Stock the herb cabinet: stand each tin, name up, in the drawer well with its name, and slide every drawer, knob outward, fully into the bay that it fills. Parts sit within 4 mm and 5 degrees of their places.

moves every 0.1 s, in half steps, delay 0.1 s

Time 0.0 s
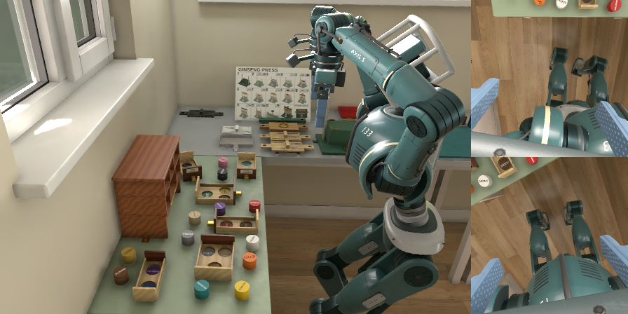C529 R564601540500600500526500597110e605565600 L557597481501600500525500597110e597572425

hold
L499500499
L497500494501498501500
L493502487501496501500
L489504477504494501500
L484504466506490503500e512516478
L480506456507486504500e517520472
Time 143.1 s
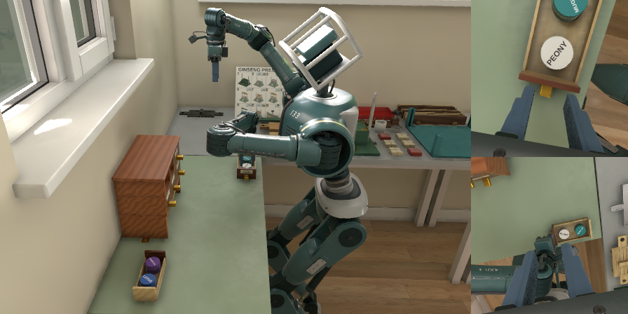C529 R484611604500600500503500600027e527583660 L515700596500599513600500497034e492633519

hold
hold
hold
L499518501
L497538503
L499552501
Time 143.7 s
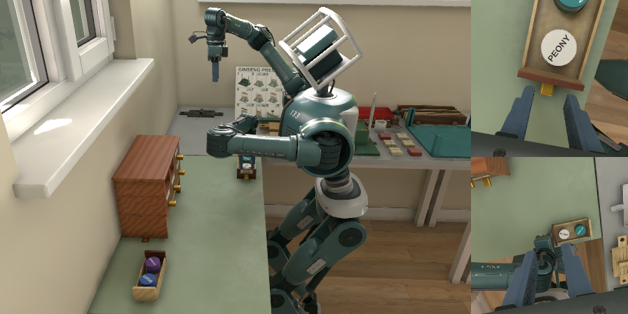C529 R484611604500600500503500600027e527583660 L515705596500599512600500497034e492635519

L500556500
L499546501
L500532506501500501474
L500516506
L500506503
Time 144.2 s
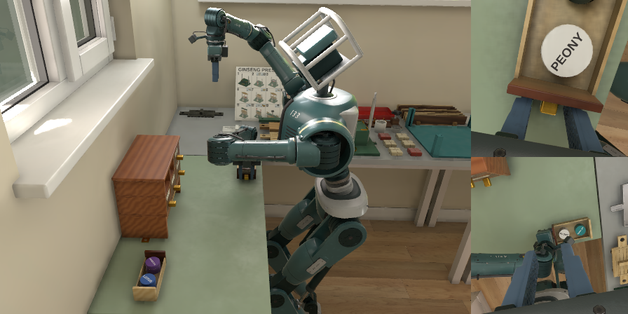C529 R484611604500600500503500600027e527583660 L515715597499599513600501497026e493641521

hold
L500502500
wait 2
L500484500
L499464499
L497434497500498500500
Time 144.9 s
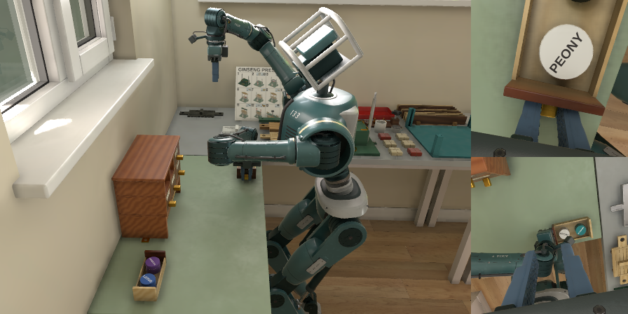C529 R484611604500600500503500600027e527583660 L515713597499599513600501497017e492640520

Re499500501 L497414489500494500500e496448482
L492410463500480500500e495444457
L484420435501464499500e497446428
L479442412501452499500e500460405
L476460398500446500500
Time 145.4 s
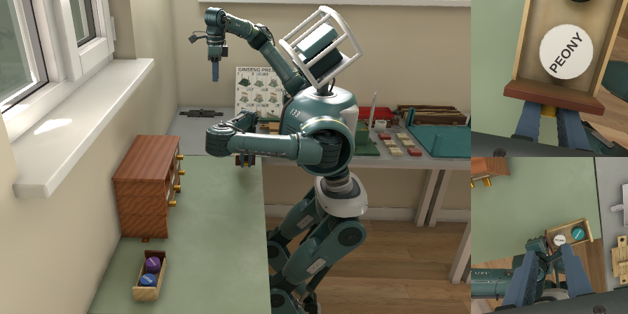C529 R484612604500600500503500600027e526583660 L512692584496599512598501521017e492627506

L475468393500442500500
L475470391500440500500
L475472391500440500500
L472472391500440500500
L474472392500442500500e554482389
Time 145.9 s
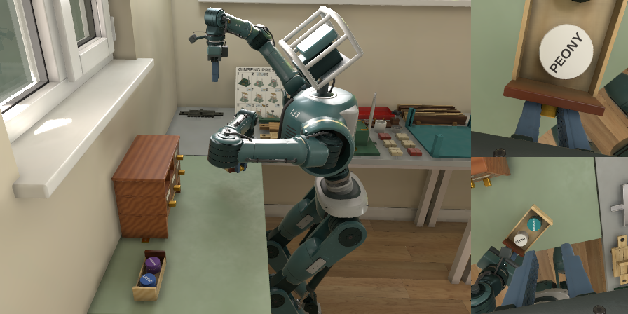C529 R484611604500600500503500600027e527583660 L507684559490599509577502564017e499622477

L475470391500442500500e564486394
L474470392500440500500e571494398
L472472391500440500500e578498408
L473472395499442501500e579498418
L476474401499446501500e576504432
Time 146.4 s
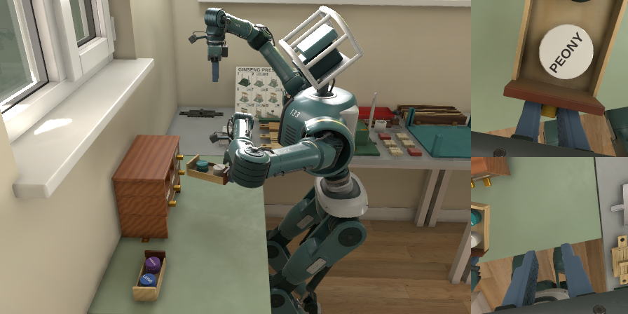C529 R484611604500600500503500600027e526583660 L500677530487599503533501594017e519620452

L476478420500456500500e562508449
L473484440500468500500e543506467
L469490466499482501500
L471496484499492501500
L480498497
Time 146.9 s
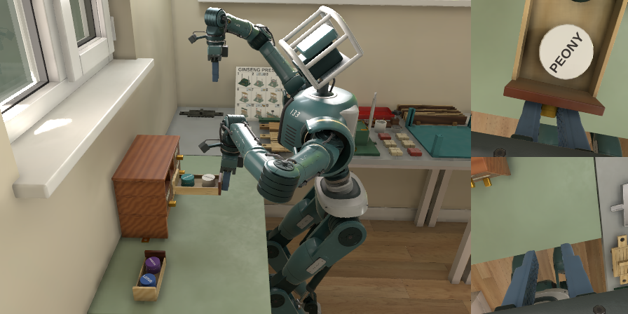C529 R484611604500600500503500600027e526583660 L494672514487599499504502600017e528622444

L492500500500500503500
hold
hold
L496496501
L489496503503500503500
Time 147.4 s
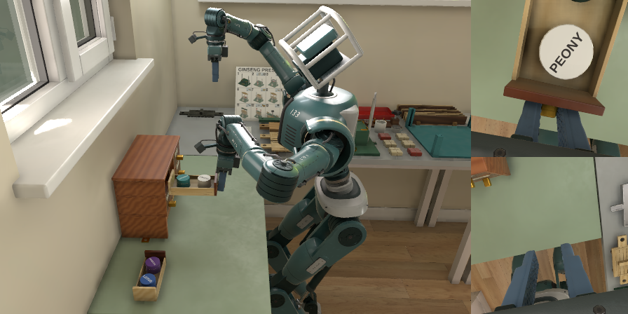C529 R484611604500600500503500600027e526583660 L492672514487599499503502600017e527622445

L483496503
L479498501
L476498501
L472498502
L460498502
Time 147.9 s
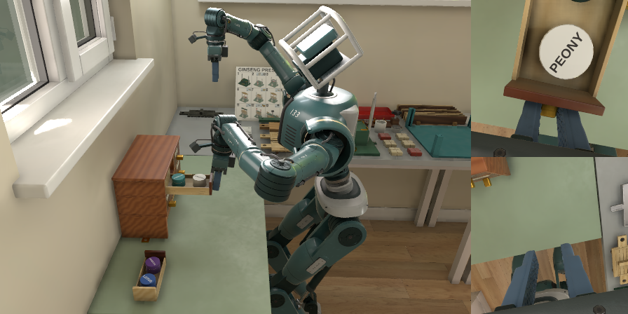C529 R484611604500600500503500600027e526583660 L487672514486599500503501600017e525622446

L449500502
L441500502
L436498503
L436498503500500503500e474492525
L436498503
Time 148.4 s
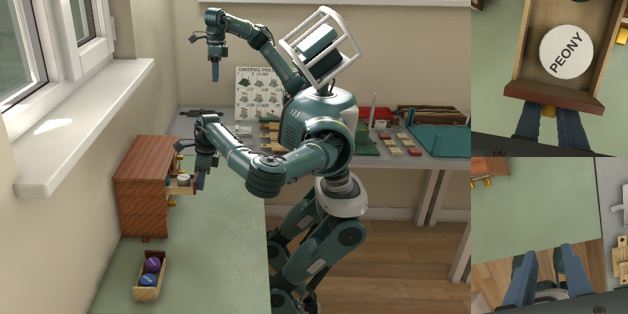C529 R484611604500600500503500600027e526583660 L471672515487599500503501600017e519622451

L436498503
L438498502
L446500502
L458498502
L472498502
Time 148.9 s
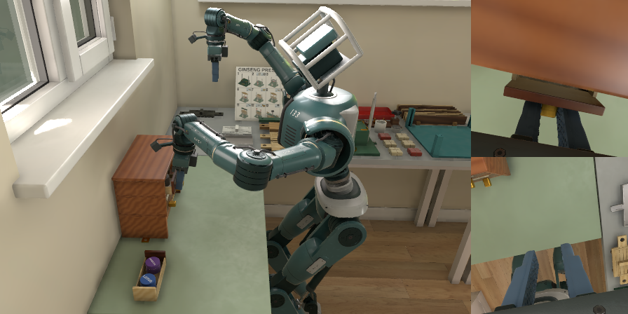C529 R484611604500600500503500600027e527583660 L457673515486599500503501600017e512622458

L482498501
L484500501
L487500501500500500510
L492500500
L494500500
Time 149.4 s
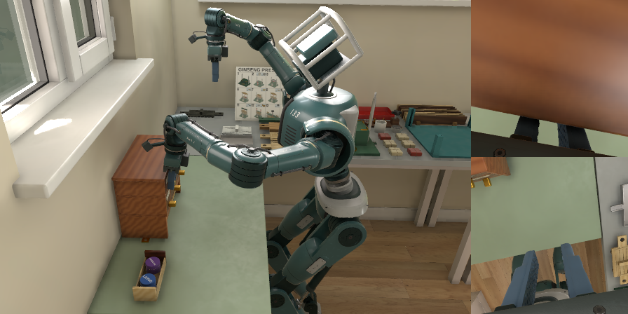C529 R484611604500600500503500600027e527583660 L452672515487599500504501600027e510622460

hold
hold
L518498499
L540500498499502501500e520494478
L554512504500522497500e520498478
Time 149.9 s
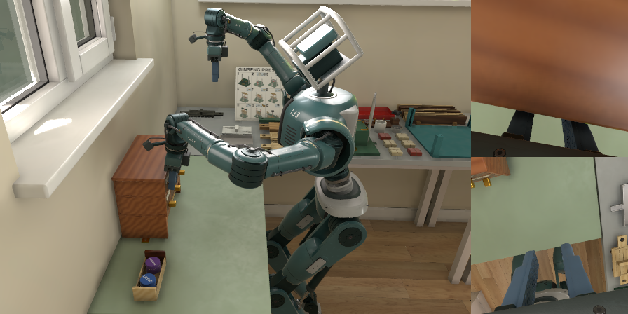C529 R484611604500600500503500600027e526583660 L457673515486599499506501600027e512621458

L551524507499544493507
L540534495497558491500
L527536474497562491500
L522536451499562493500
L518534435497562494500
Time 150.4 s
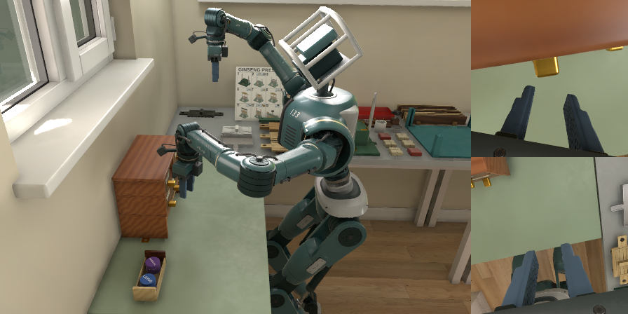C529 R484611604500600500503500600027e526583660 L466680511494600503551500586034e518626451

L511532422494562494500
L504532415492564494500e534510472
L489530414492564494500e526504481
L473528418490562496500
L452530427487562496500
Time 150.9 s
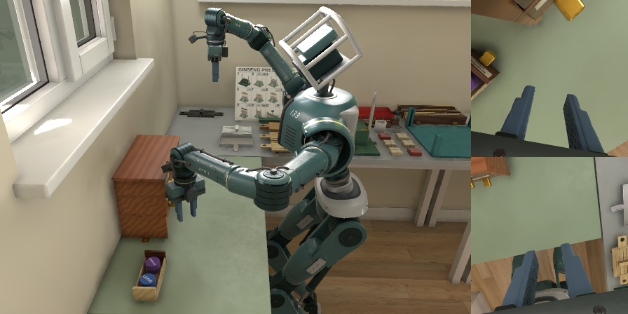C529 R484611604500600500503500600027e527584660 L465689489501600499590500544034e525629445

L433532439485560495500
L417532460485554495500
L415534479484546498500
L435540490489532500500
L462540498493518501500
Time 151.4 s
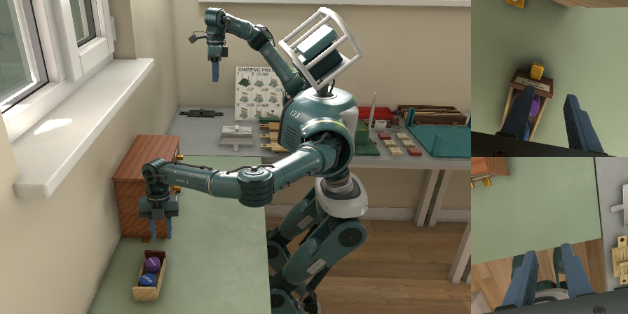C529 R484611604500600500503500600027e527583660 L446699479502599486600498500034e513632455

L483526500497508503500
hold
hold
hold
L500518500
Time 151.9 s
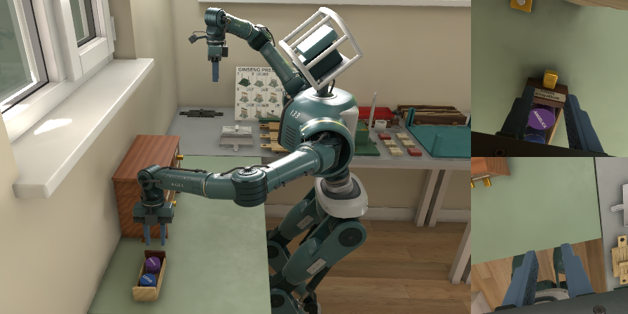C529 R484611604500600500503500600027e527583660 L444701479501599485600499498034e512634457

L499538499499502501500e496508504
L500554500
L500556500
L500548497
L499530496500500500474
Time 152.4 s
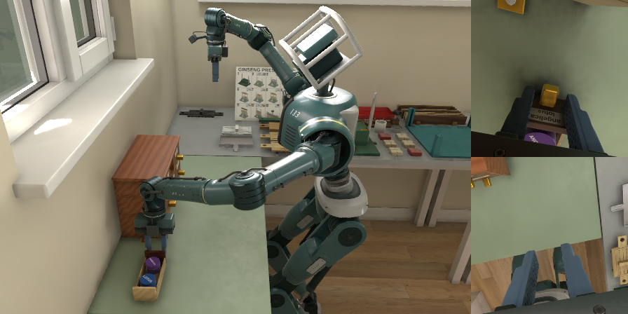C529 R484611604500600500503500600027e526583660 L444714479500599485600499497034e511638458

L500516497
L500508497
hold
hold
hold
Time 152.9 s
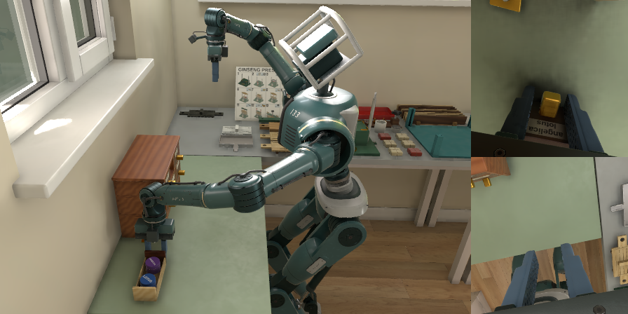C529 R484611604500600500503500600027e527583660 L444715478500599485600499497028e511639458

hold
hold
hold
L500482500
L500464500
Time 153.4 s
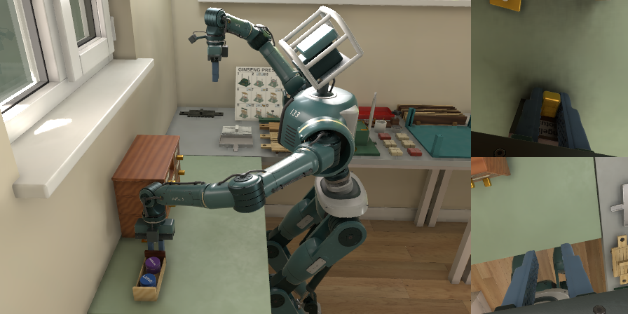C529 R484611604500600500503500600027e527583660 L444714478501599485600499497017e511639458

L504436501500502500500
L516420502499506499500
L538414502499516499500e535458467
L565422504500526500500e547464454
L588442510500536500500e565472446
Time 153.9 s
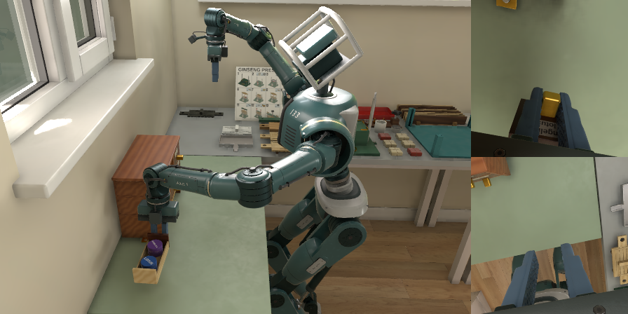C529 R484611604500600500503500600027e526583660 L452695479499599485599499486017e518631451

L599460516499542499500
L603474529499546499500
L600474540499548499500
L595476550499550499500
L590476558499552499500
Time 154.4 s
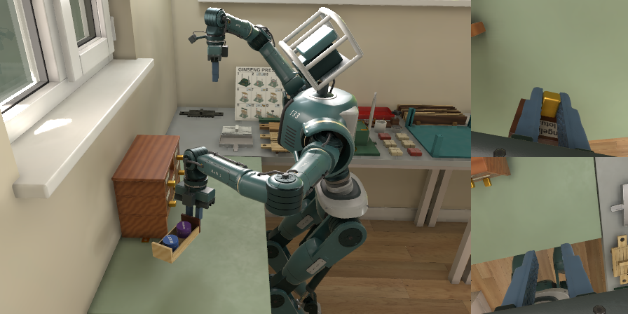C529 R484611604500600500503500600027e527584660 L477687487493599487585499447017e533629440

L584476569499552499500
L577474576501552499500
L565474585501554499500e474478517
L555474591500556500500
L542472598499560499500
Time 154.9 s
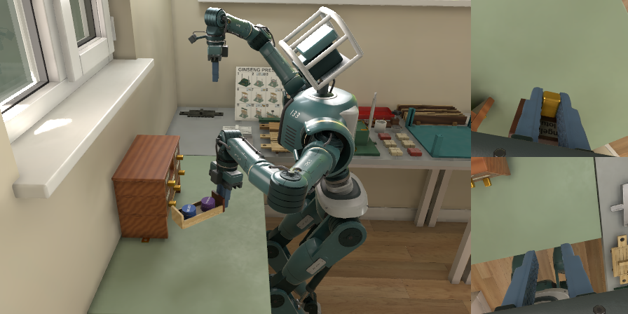C529 R485611604500600500503500600027e527583660 L496680508488599492550499414017e530625442

L529472602499560499500
L513472596500556500500
L497474586501550501500
L483478566503540500500e457480550
L475486546501528499500e471486533
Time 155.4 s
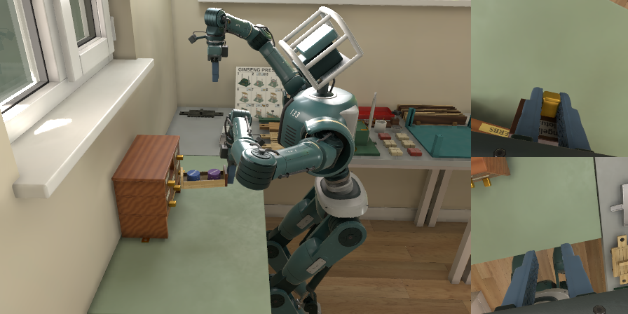C529 R484611604500600500503500600027e527583660 L498673531487599497505498400017e513619457

L471492525501516501500e484494521
L473496512
L483498505500502503500
L493498501
hold
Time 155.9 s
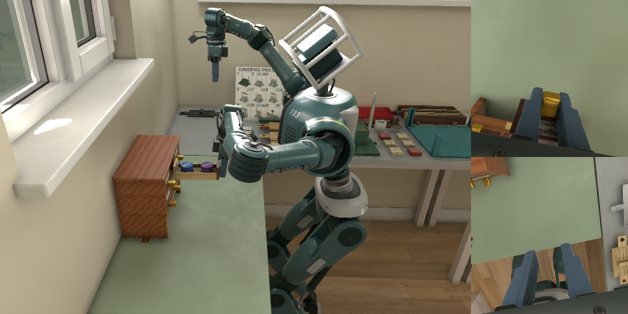C529 R484611604500600500503500600027e527583660 L492672534486599499497498400017e511618460

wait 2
L494500500
L489500500503502500500
L483500500
L477498500
L475498502
